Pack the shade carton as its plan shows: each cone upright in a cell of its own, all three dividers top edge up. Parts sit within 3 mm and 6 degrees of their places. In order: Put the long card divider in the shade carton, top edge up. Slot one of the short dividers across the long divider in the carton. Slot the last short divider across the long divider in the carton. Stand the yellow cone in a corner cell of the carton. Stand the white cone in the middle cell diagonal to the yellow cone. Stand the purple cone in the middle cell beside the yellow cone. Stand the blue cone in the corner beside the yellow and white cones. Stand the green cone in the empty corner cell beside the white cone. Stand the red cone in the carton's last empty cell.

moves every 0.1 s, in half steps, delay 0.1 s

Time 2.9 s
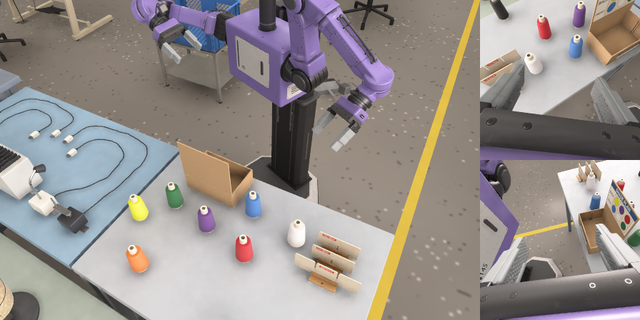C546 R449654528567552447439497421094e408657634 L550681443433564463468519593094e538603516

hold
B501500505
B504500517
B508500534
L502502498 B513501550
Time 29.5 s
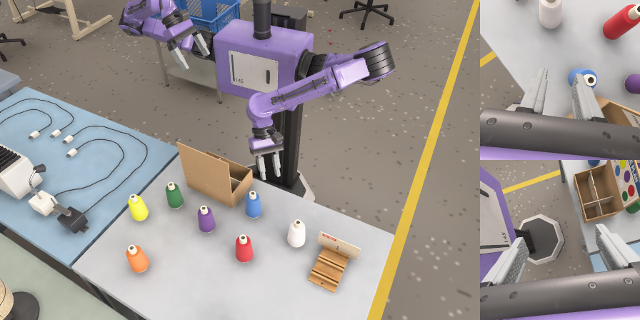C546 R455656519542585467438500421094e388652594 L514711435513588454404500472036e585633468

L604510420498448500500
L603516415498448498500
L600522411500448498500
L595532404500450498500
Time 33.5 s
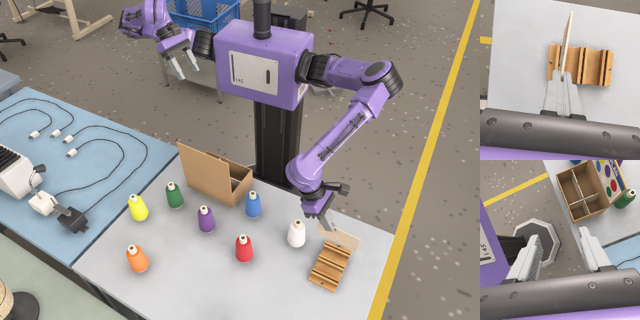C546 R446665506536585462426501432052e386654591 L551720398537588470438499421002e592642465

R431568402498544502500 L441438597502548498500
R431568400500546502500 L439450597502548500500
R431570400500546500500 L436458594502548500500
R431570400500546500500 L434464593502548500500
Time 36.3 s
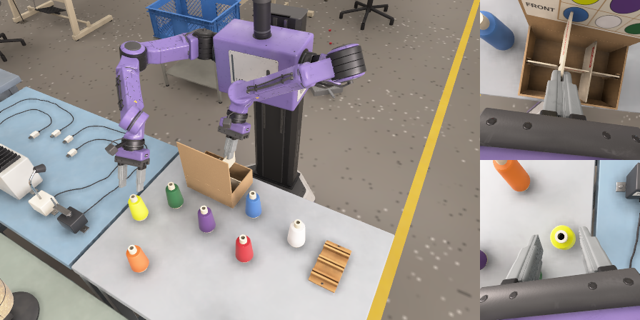C546 R400716434483584449405500532052e395662545 L477718464474588459416500554002e563632465

R499520496 L500534500
R499526494 L500536500
R497530493 L500538500
R498532491 L500538500
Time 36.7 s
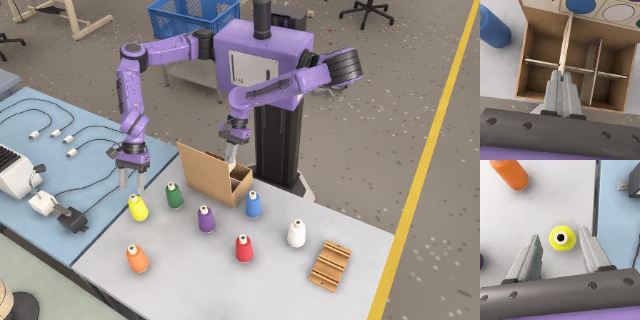C546 R400720433483584449405500532052e395664544 L477724464475588459416500554002e561634463

R497532493 L500540500
R497528493 L500540500
R499520496 L500538500
R500514498 L502536502e483512495
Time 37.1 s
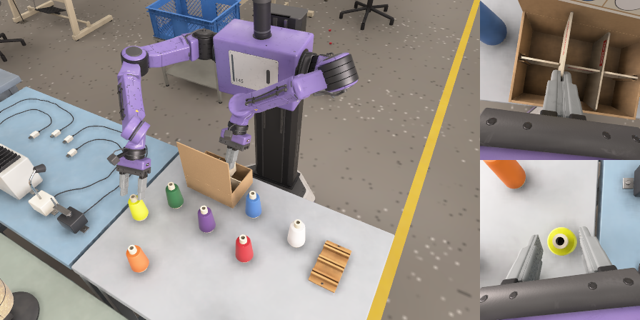C546 R399725432483584449405500532052e396667542 L477730464475588459416500554002e558637462

R500508498500500500460 L500534502e485512495
R500504498500500500460 L502530502e487510495
R500500500500500500465 L500524500e489510496
L500514500
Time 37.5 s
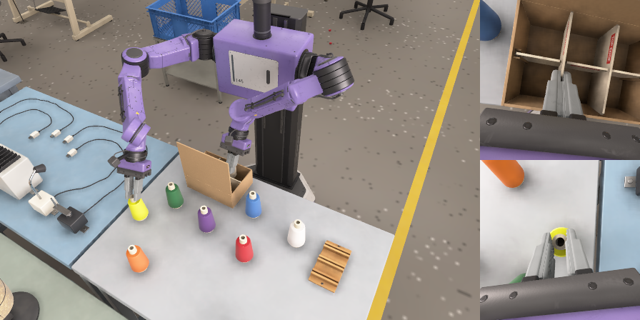C546 R399726432483584449405500532020e396667542 L477736464474588459416500554002e555639461

hold
hold
hold
L500500500502500500528
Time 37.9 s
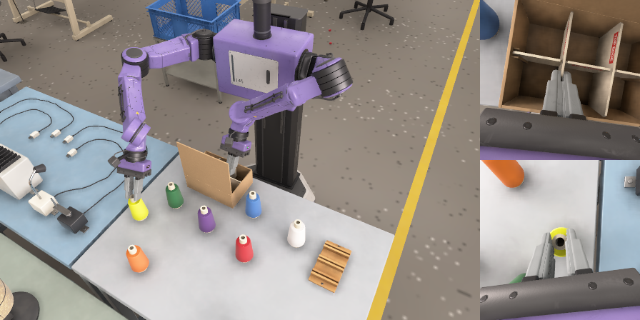C546 R399726432483584449405500532020e396667542 L477736464474588459416500554002e555639461

hold
hold
hold
R500492500 L500492500
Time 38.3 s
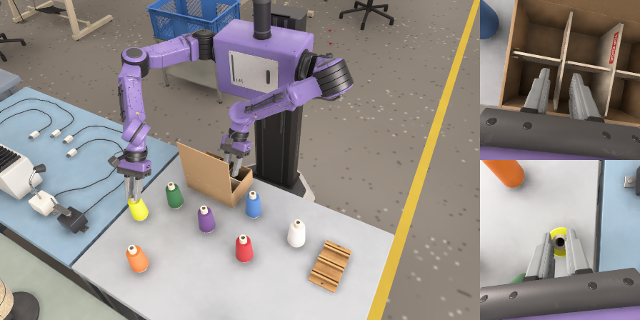C546 R399726432483584449405500532020e396667542 L477737464474588460416500554030e555639461

R500478500 L500478500
R503456505 L502458500
R508432512 L502436500
R518418534 L512422488
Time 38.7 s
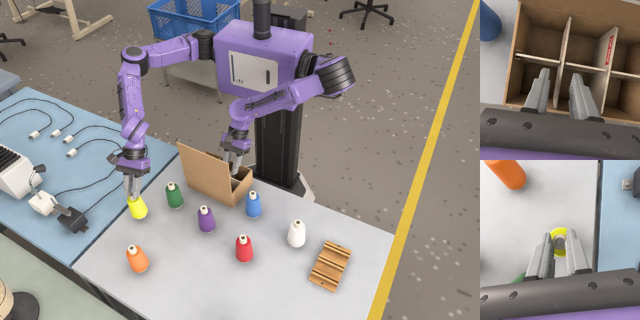C546 R400720433483584449405500532020e396664543 L477731464474588460416499554030e558637462

R531412563 L528416469
R544420592 L549422444500498500522
R555432608502498500500 L569434423500496498500
R564444616 L584448408
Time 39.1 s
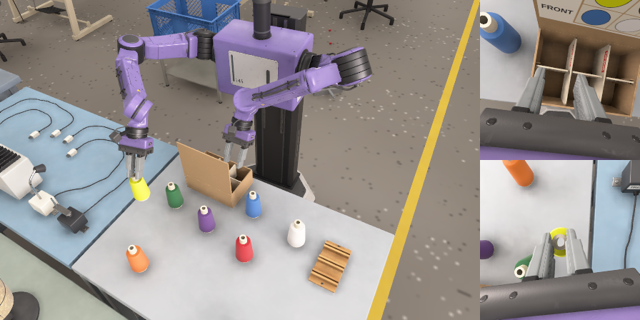C546 R406706445483584449405500532020e392657554 L484718457474588460415499553052e573633464

R569454619 L592464399500496498500
R576460618502498498500 L595476394500494500500
R585464613e486488565 L595486392
R597466603502498500500 L597494392500494500500
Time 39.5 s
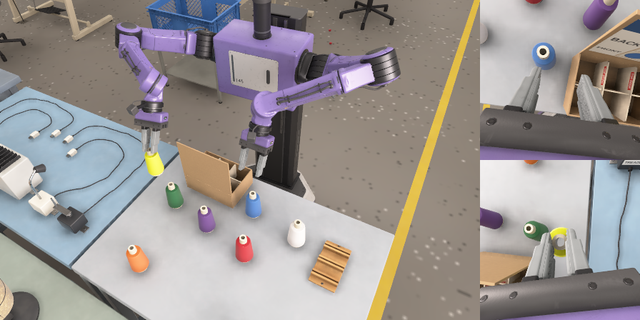C546 R416700462483584449405500531020e389653564 L497713442475588460414499551052e588636467

R608468587502498500500 L597502392500494498500
R621470561 L598508390
R633472531502498500500 L596512388498494498500
R637476497 L592514389
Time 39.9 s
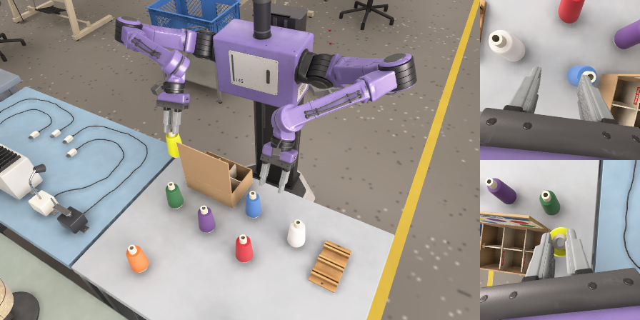C546 R437693476484584449405499530020e390648567 L515713421477589460413499549052e605646471

R635480464500496500500 L587518392498494498500
R626488436 L574516408500496498500
R615496416 L554514431
R607506404 L532508457
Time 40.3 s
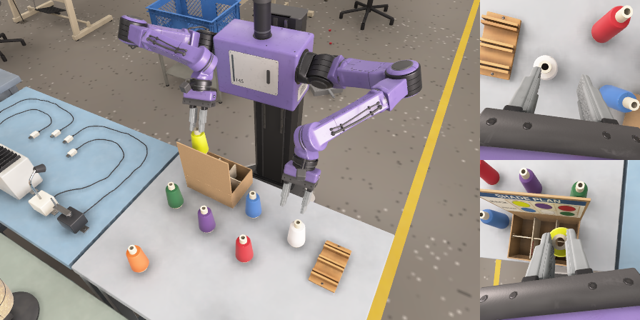C546 R459691468484585449404499529020e402641548 L528716405478589460412499547052e610652472

R599516396
R585532402498498500500 L505500493
R567550415
R544556437498496500500
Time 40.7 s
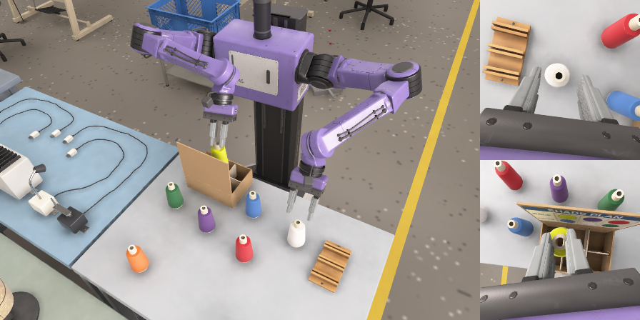C546 R474695452484585449404499528020e416642531 L530716403478589459412500547052e610652472

R523554464
R507542485
hold
hold
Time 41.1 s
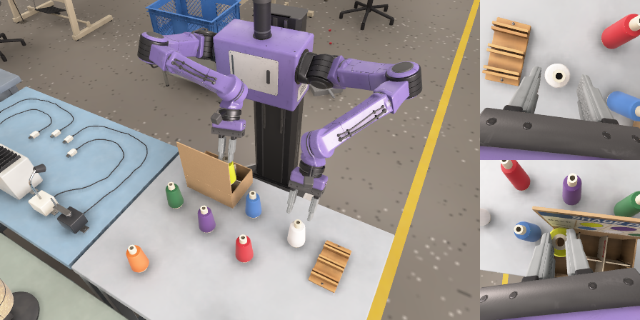C546 R477703447485585449404499527020e419646527 L530716403478589459412500547052e610652472

hold
hold
R498514500 L500506500
R498528500500502500500 L498514498
R498548502 L497532493
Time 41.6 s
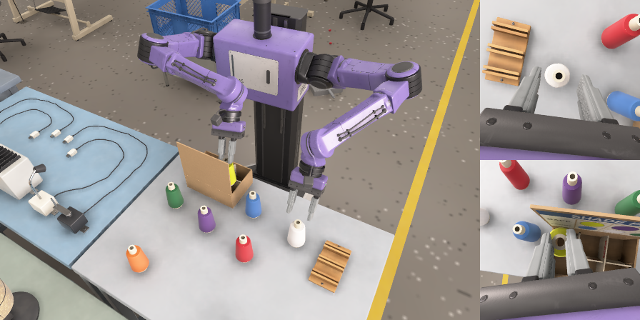C546 R476705447485584449404499527020e419647526 L530717403478589459412500547052e610653472

R500558502 L496544491
R500566502 L494548491
R500566500 L493540493
R500564500 L495526495
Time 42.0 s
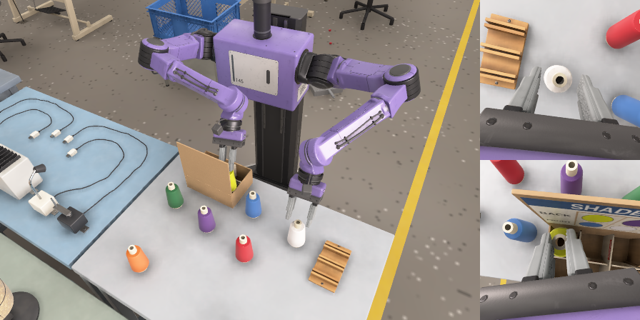C546 R476715447484585449404499528020e419651524 L529724401479589459412500547052e608653470

R500558502 L499514496500500502460
R500546502 L500504498500500500460
R500534502 L500500500500498500460
L500500500
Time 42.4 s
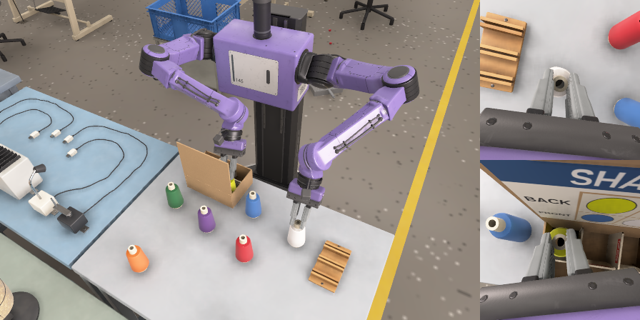C546 R476724447485584449404499528020e419656523 L529726401478589459411500547021e607654469

hold
hold
hold
R500500500
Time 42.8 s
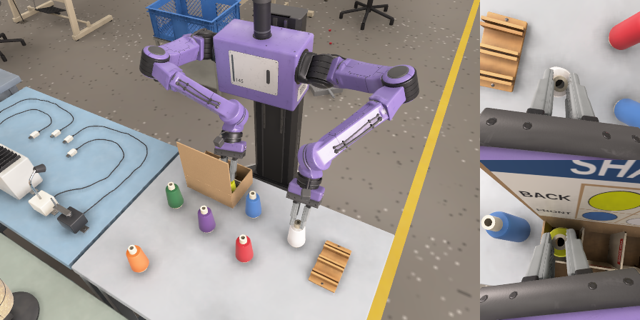C546 R476725447485584449404499528020e419656523 L529726401479589459411500546021e607653469

hold
hold
R500500500500500500518
hold
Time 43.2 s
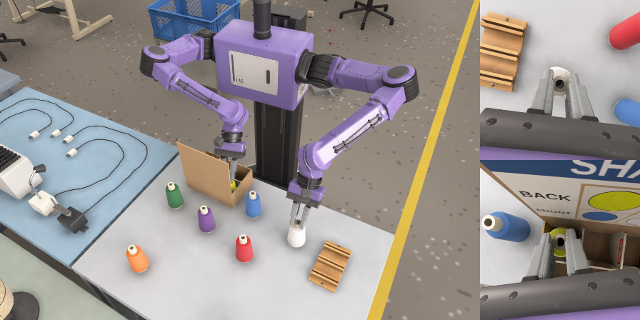C546 R476725447485584449404499528038e419656523 L529726401479589459411500546021e607654469

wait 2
R500492500 L500492500
R500478500 L500480500
R502456502500498500500 L497458504500502500500
R503434507500494500500 L494434509500506500500
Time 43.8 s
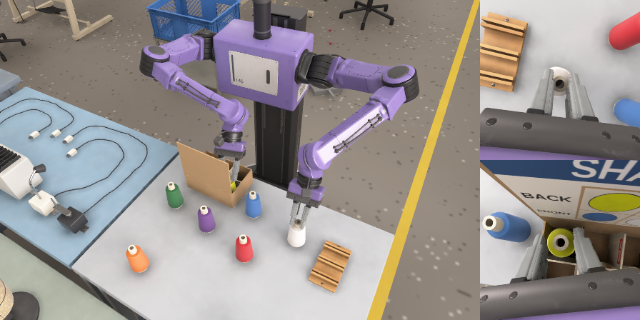C546 R476723447485585449404499528038e419655523 L529724400479589459411500546021e607653469

R508408514500486500500 L485412526498510500500
R510386520500478500500 L471402546500514500500
R509370518500470500514 L455402567500516500500
R501362506500466500500 L444408581500518500500
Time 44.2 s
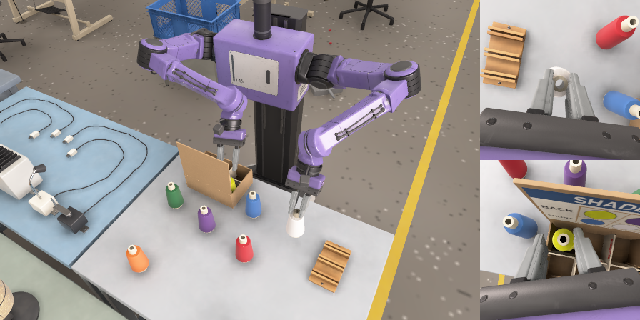C546 R478708449489585448402499519043e416647528 L526710405476589460414500551021e609649472

R485372483500462498500 L435418590500520500500
R468390455500462498500 L429428595500522500500
R452424428500460498500 L425438598500522500500
R438460405500458500500 L421446599500524500500
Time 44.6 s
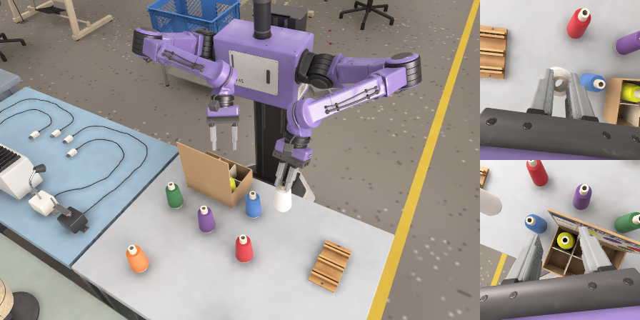C546 R475687446501585447400500498052e413644533 L515697420472588463420500560021e607643474

R434502396500456500500 L418456601502524500500
R432540396500454500500 L414464602502524500500
R440574407500454500500 L410474603502524500500
R449604425498454500500 L406482602500524500500e438450497
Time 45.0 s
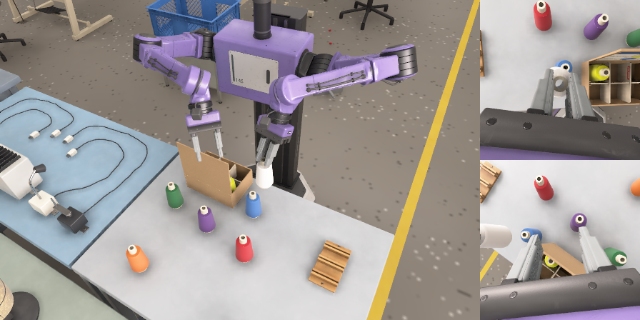C546 R464687429515585450404500473052e414652528 L502689437468589467429500570021e600636474

R463622446498458500500 L406494602500524500500e430452495
R474628467498460500500 L404506602502522500500
R483614481500468500500 L404520600502522500500
R491590492500476500500 L407534597502522502500
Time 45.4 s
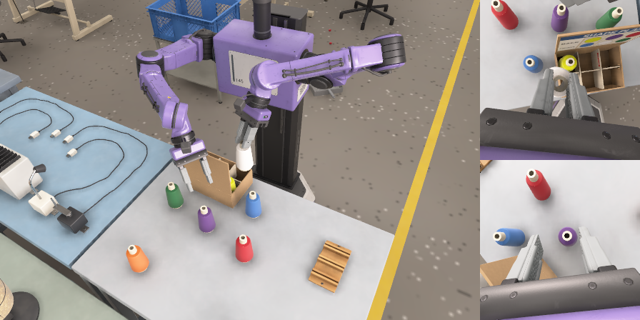C546 R458706420527585455413501450052e414665524 L486688453464589471439501579021e587628473

R494556497500486502500 L415552586502520502500
R500528500 L430566572502518502500
L450570552
L472560529500508502500
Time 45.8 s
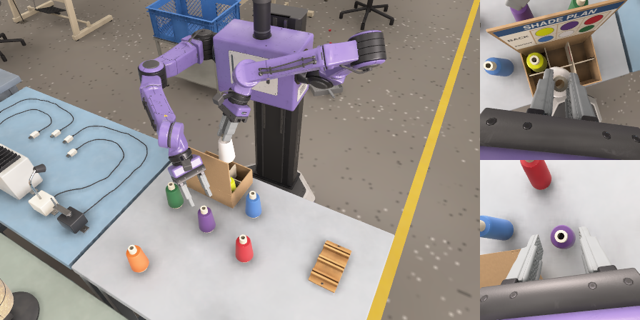C546 R457716419530585457418500443052e415669523 L473696467461589476448501585021e574626470

L490542512
L497522504
R500498500 L500508502502502500500
L500502502
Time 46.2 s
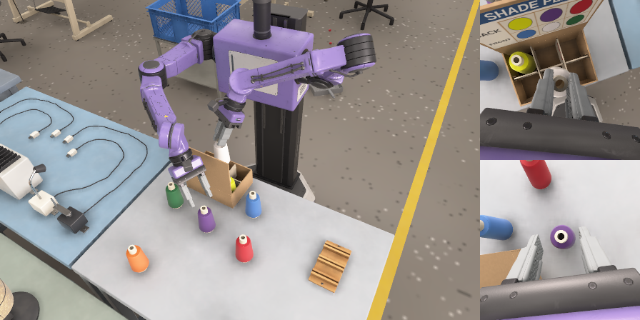C546 R457716419530585457418500443052e415669523 L471703469460588476450500586021e571627469

hold
hold
R502506500 L502512500
R502516498 L502528500
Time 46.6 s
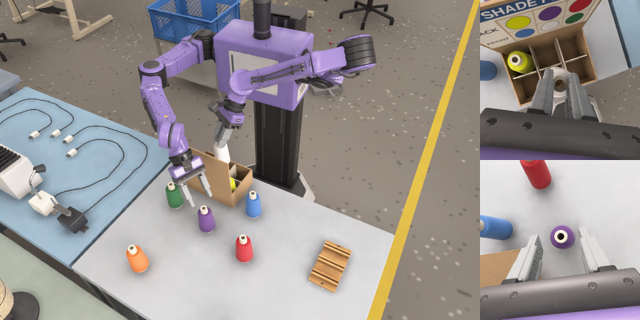C546 R457716419530585457418500443052e415669523 L470704470460589477450500587021e571627469

R505532495 L502546500498500500500
R506544491 L502558500
R508548489 L500566500
R508542491 L500568500
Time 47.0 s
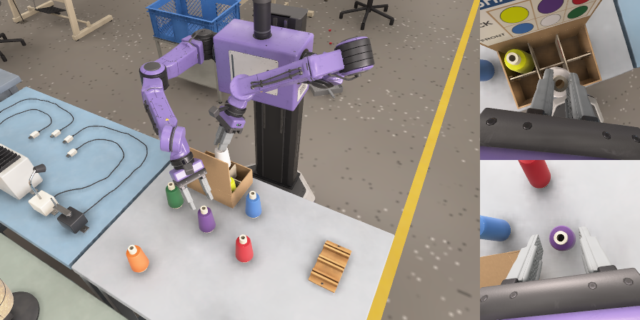C546 R458721418530585457418500443052e416672522 L471711470460589477450500587021e568629467

R505528495498500500500 L500564500e470514488
R502516498498500500460 L502558502e473512491
R500504500498500500460 L502546502
R500502500500500500460 L500532502
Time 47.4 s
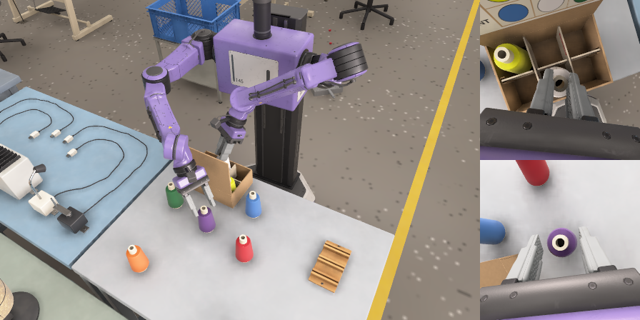C546 R459726417530585457418500443028e417675521 L471722470460589477450500587021e563631465

R500500500500500500479 L500518500
hold
hold
hold
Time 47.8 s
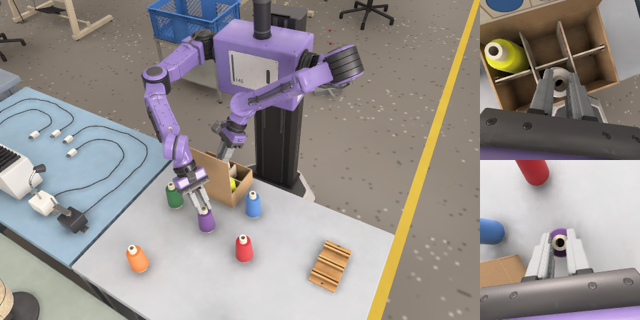C546 R459726417530585456418500443021e417675521 L471725470460588477450500587021e562632464

hold
hold
L500500500500500500517
hold
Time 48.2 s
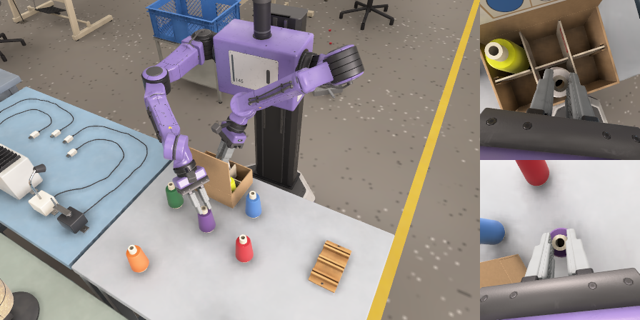C546 R459726417530585456418500443021e417675521 L471725470460588477450500587037e562632465

L500500500
hold
R500492500 L500492500
R500480500 L500480500
R500454500500502500500 L502460498500498500500
R500426502500506500500 L505440495500496500500
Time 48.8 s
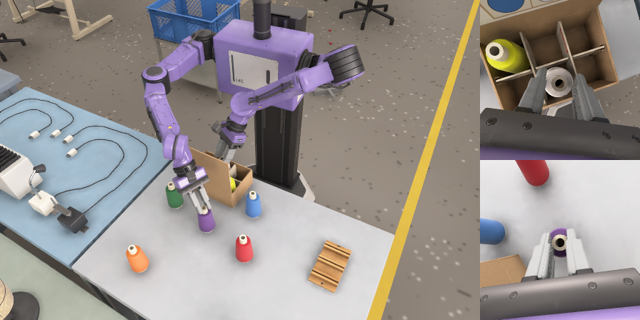C546 R459724417530585457418500443021e417673521 L471723469460588477450500587038e563631465

R498398502500514500500 L518428481500492500500
R497378506500520500500 L536428458500486498500
R497366507500524500500 L558442431500480498514
R500360512500526500500 L576464410502476498500
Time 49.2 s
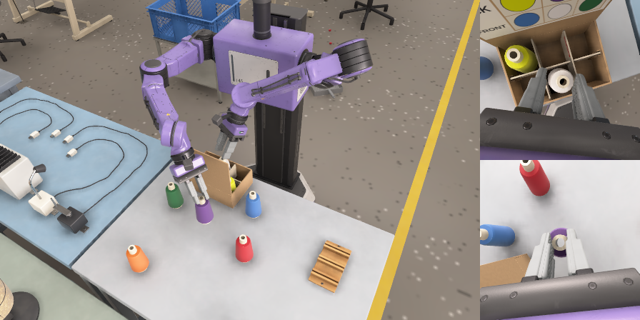C546 R458708418527585454414500450021e416663522 L474712465461589475446500584039e573629468

R503362519500528500500 L586490396502474498500
R507364528500530500500 L588512390502472498500
R511368539500530500500 L582526389500472498500
R517372550500532500500 L571534391500474498500
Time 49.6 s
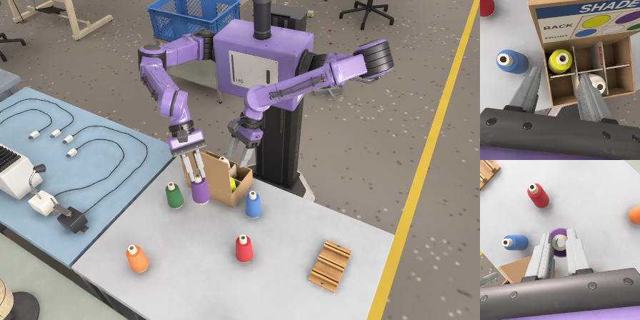C546 R459685421519585450407500464021e417650526 L488710448466589471434499575052e587633468

R524384566500532500500 L556534405498478498500
R534400582500532500500 L540528428498484498500
R541426595502532500500 L523518455
R545456606502530500500 L510508478
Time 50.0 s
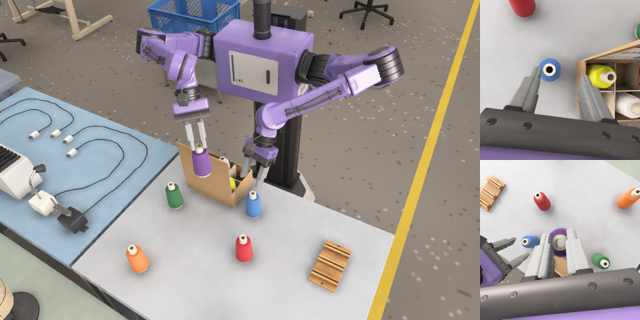C546 R463665432509585447402500482021e417638533 L497715433470590467426500567052e591637467

R545496608502530500500 L503502493500498500500
R537536605500530500500 L500500498
R524574590500530500500
R505604570502528500500
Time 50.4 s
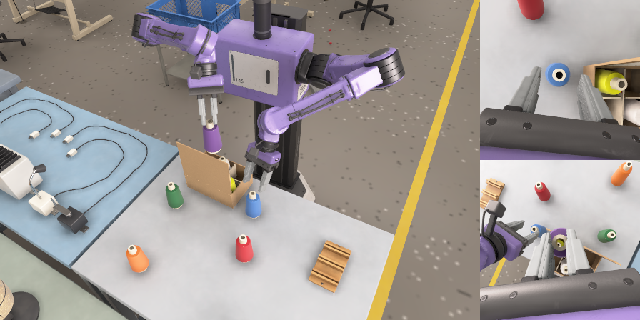C546 R470665450499584446400500500021e413633540 L498716432471590467425500566052e591638467

R485622546502528498500
R467630524502528498500e469544494
R458630506502526498500
R458624494502524500500
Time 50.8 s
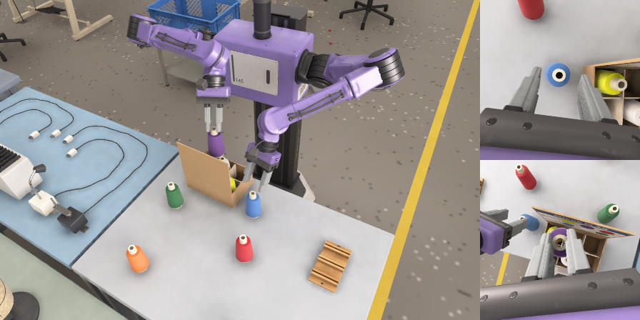C546 R468684457491585448401500517021e408639540 L498716432471590467425500566052e591638467

R469604490500518500500
R483578493
R494548499500506500500
R498524502
